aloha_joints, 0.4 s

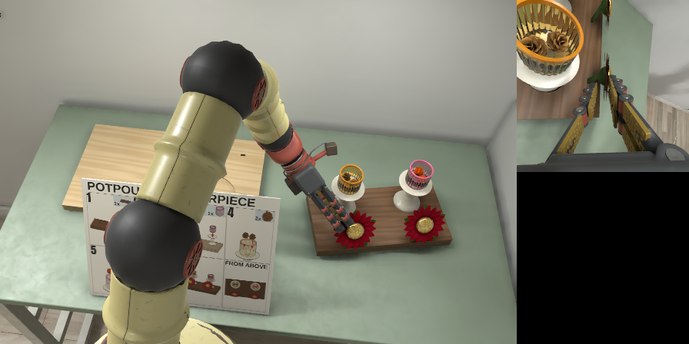R joints 17 26 33 93 -58 53 -84, 475 -331 113, -29 -62 -73, -83 -22 51, 20. Torso joints 255. Base. Camera -149 -169 1135, 59 3 -81, 8 -100 2
[0.296, 0.459, 0.580, 1.615, -1.014, 0.922, -1.463, 0.15, 0.255, 0.000, 0.000, 0.000]

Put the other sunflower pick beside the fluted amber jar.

[0.255, 0.431, 0.556, 1.627, -0.962, 0.961, -1.490, 0.15, 0.255, 0.000, 0.000, 0.000]
